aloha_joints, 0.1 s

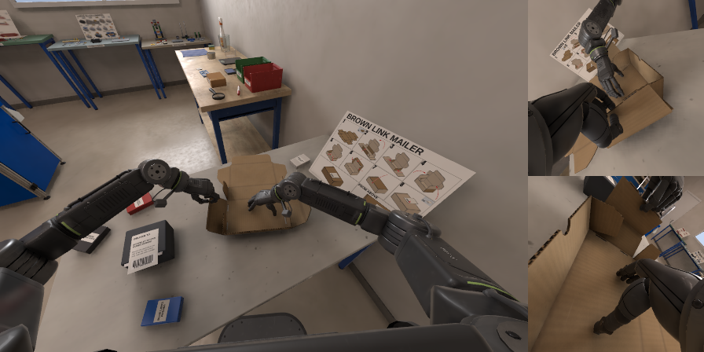R joints 47 31 -68 91 68 -51 -23, 491 -25 13, 2 2 -100, 31 95 3, 81, tips 13 -9 103, 18 90 104, 3 89 106, -10 89 102, -23 88 86. L joints 49 51 -58 99 95 -62 -49, 485 158 99, 2 -7 -100, -14 99 -7, 0, tips 13 -35 85, 16 -49 92, 6 -38 53, -8 -36 47, -18 -35 43. Torso joints 739. Base. Camera 130 -4 608, 68 -5 -74, -7 -100 0
[0.854, 0.891, -1.008, 1.722, 1.660, -1.084, -0.862, 0.00, 0.013, -0.035, 0.085, 0.016, -0.049, 0.092, 0.006, -0.038, 0.053, -0.008, -0.036, 0.047, -0.018, -0.035, 0.043, 0.820, 0.546, -1.193, 1.595, 1.188, -0.889, -0.408, 1.00, 0.013, -0.009, 0.103, 0.018, 0.090, 0.104, 0.003, 0.089, 0.106, -0.010, 0.089, 0.102, -0.023, 0.088, 0.086, 0.739, 0.000, 0.000, 0.000]

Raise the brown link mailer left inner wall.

[0.864, 0.910, -0.986, 1.719, 1.703, -1.110, -0.877, 0.07, 0.014, -0.028, 0.089, 0.015, -0.053, 0.092, 0.006, -0.037, 0.057, -0.008, -0.036, 0.050, -0.018, -0.033, 0.045, 0.824, 0.533, -1.208, 1.569, 1.182, -0.912, -0.405, 0.87, 0.013, -0.007, 0.103, 0.017, 0.090, 0.104, 0.003, 0.075, 0.108, -0.010, 0.090, 0.102, -0.023, 0.088, 0.086, 0.738, 0.000, 0.000, 0.000]
